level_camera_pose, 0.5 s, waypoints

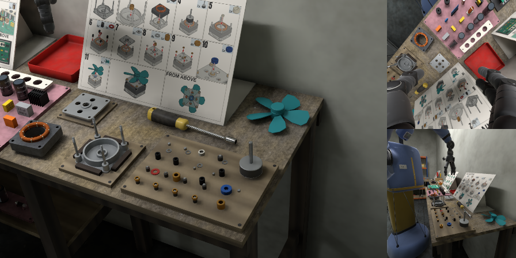R -372 528 1143, 0 100 0, -26 -1 97, 122, tips 0 -74 177, 15 70 178, -15 70 178. Camera 766, -5 62 79, 100 7 0
R407632536500600500474499597122t500500500i500500500m500500500

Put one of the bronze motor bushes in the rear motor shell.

R427634512500600500455500589087t500514500i500477499m500477499
